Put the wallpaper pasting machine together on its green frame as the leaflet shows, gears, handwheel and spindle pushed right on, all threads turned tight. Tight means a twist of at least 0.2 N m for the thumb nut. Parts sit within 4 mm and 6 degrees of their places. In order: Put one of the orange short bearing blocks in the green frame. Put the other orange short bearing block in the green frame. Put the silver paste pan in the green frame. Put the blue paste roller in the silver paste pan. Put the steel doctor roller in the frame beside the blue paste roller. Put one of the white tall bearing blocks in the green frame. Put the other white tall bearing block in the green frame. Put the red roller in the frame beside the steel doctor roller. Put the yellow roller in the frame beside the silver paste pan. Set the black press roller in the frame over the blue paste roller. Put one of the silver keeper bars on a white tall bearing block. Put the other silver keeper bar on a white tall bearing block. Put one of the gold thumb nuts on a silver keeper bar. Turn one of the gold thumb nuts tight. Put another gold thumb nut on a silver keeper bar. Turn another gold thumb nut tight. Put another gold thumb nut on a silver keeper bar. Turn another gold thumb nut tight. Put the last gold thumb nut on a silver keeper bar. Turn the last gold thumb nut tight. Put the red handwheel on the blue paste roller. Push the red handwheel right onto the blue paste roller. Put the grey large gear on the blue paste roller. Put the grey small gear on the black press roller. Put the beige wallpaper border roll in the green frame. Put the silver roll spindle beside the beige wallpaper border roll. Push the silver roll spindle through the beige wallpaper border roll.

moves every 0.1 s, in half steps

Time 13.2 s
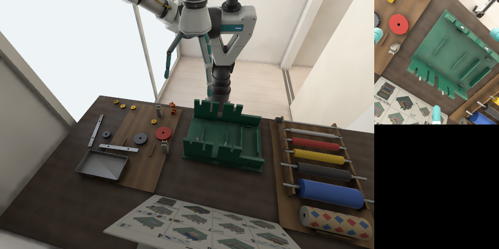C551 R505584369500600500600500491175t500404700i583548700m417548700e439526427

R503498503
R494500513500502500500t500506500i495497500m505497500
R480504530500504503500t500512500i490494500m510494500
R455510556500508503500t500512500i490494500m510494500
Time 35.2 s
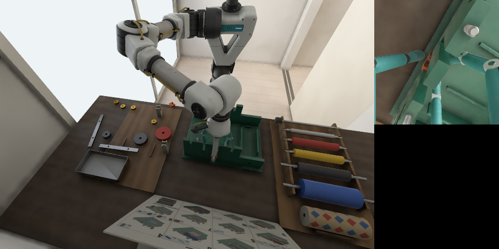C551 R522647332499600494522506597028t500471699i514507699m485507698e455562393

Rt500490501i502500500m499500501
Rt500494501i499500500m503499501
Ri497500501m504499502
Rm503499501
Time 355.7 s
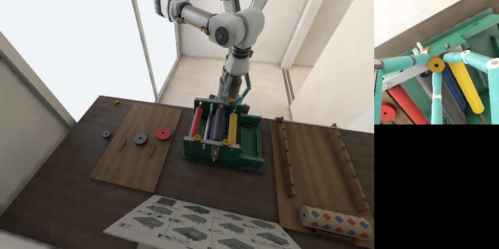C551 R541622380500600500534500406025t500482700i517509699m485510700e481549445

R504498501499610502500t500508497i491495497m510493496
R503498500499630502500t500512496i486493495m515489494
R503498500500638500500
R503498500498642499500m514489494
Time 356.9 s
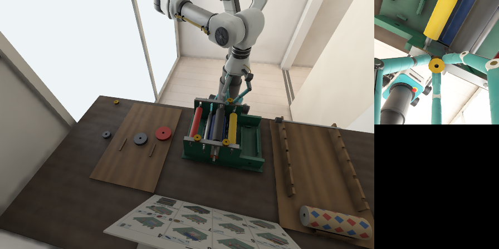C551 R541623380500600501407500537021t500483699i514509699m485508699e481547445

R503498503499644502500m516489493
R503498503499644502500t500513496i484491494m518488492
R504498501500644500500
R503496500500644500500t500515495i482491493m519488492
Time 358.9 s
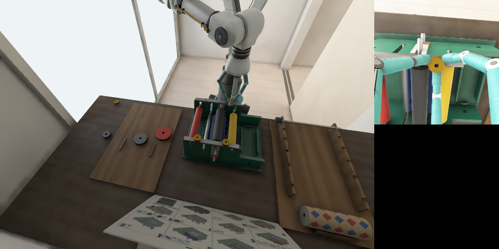C551 R542623380500600500578500437020t500483699i515508698m486508699e483538446

hold
R503496503500498500500t500508498i490495497m510493496
R503498503500492500500t500501500i499500500m500500501
R503498503500474500500t500499500i501500500m499500500
R502498501500450500500t500499500i501501500m499501500
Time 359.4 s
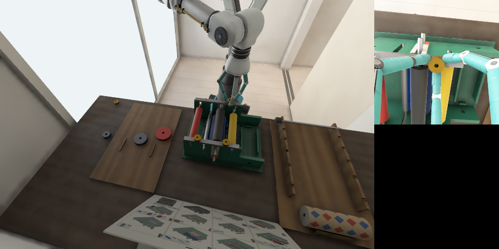C551 R542623380500600500580500440024t500482699i515509699m484509700e483538446

R503498500500414500500t500498499i502501499m499501499
R503498500499384502500t500497500i503501500m499502500
R502498501499364502500t500497500i503501500m498502500
R503498503500356500500m497502500
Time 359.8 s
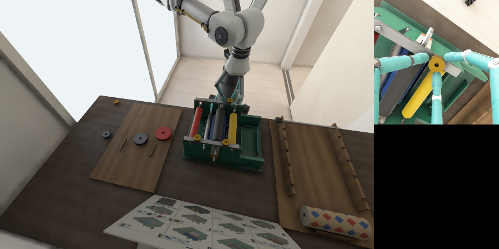C551 R542623380500600500600500492029t500479699i518510699m483511699e482540446

R503498503500354500500t500498501i502501501m497501500
R502500501500354500500i502501501
R503498500500352500500
R503498500499352502500i501501500
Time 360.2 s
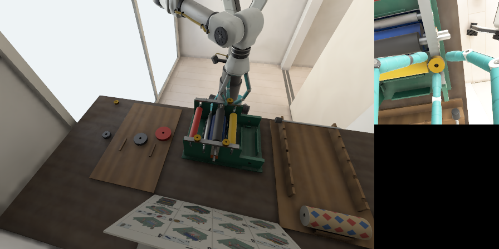C551 R542623380501600500574500567034t500477700i520511700m480512699e481542446

R502498501499352502500
R503498503499352502500t500499500
R503498503500352500500
R504498501500352500500
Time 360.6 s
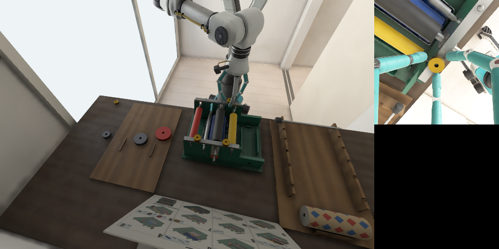C551 R541623380500600500501500600035t500476700i521512700m480512699e481544445

R503498500500352500500
R503498500500352500500
R503498503500352500500
R503500503500352500500
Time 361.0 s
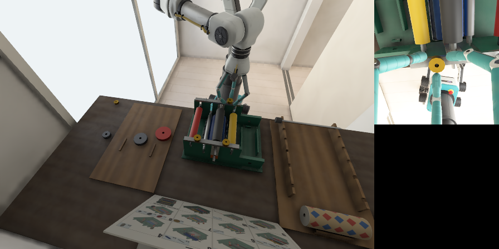C551 R542623380500600500427500568035t500476700i521512700m480512699e481546445

R502498501499352502500
R503498500499352502500
R503498500500352500500
R504498501500352500500
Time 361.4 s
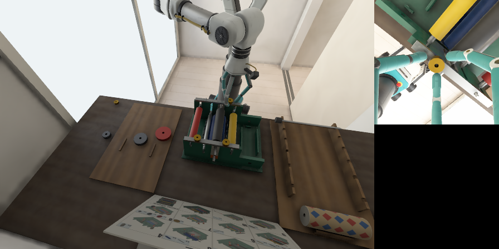C551 R542623380500600500400500492035t500476700i521512700m480512699e481547445

R502498501500352500500
R502498501500352500500
R502498501502352501500
R504498501502352501500
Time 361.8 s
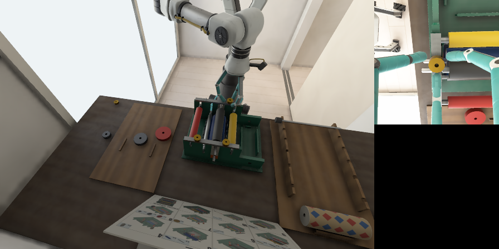C551 R541623380500600500438500421035t500476700i521512700m480512699e481548445

R504498501500352500500
R504498501500360500500
R502498501500398500500
R502498501500442500500
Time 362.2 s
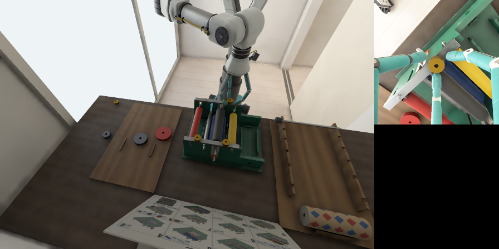C551 R542623380500600500503500400035t500476700i521512700m480512699e481549445

hold
hold
hold
hold
Rt500506500i495497500m505497500
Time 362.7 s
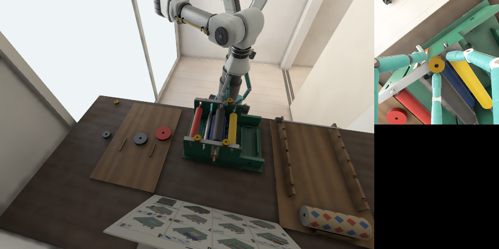C551 R542623380500600500520500402035t500476700i521512700m480512699e481549445

R503498500500504500500t500512500i490495500m509495500
R503498500500510500500t500505498i494497498m506497498
R503498500500520500500t500513495i483491493m517490493
R504498501499538502500t500524490i471483486m530482486
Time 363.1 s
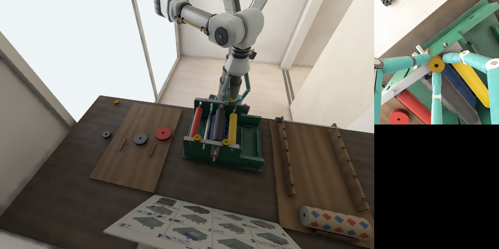C551 R541623380500600500517500401023t500482699i515509699m485509699e481549445

R503498503499560502500t500530488i464479482m537479481e501492498
R503496503499592502500i465480482
R504496501500618500500i464481482m534478481
R504496501500636500500t500528489i462483482m533476482
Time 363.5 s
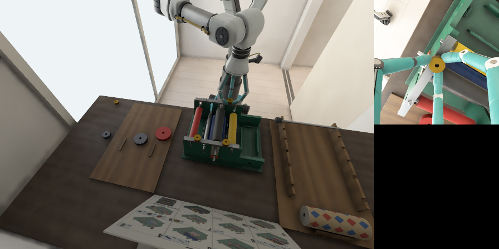C551 R541623380500600500472500404019t500485698i515506698m488510698e481548445

R504496501500642500500m532475482
R504496501500646500500
R503496500500646500500
R503496500500646500500
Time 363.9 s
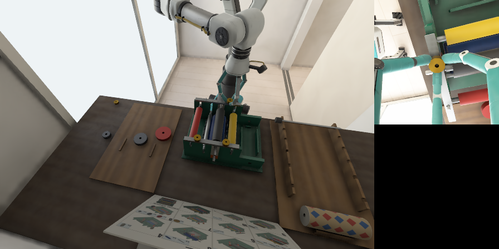C551 R541623380500600500411500453019t500485698i514507698m487509698e481548445

R503496500499646502500
R503498500499648502500
R502498501499648502500e497490503
R502496501500648500500
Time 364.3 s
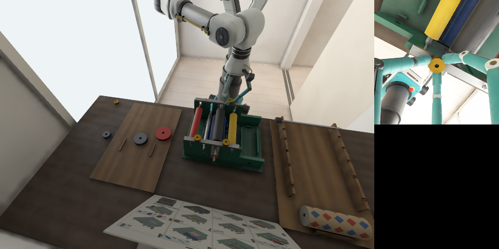C551 R542623380500600500406500533019t500485698i514508698m487508698e481547445

R502496501500646500500
R502496501500646500500
R502496501499642502500
R502496501499620502500
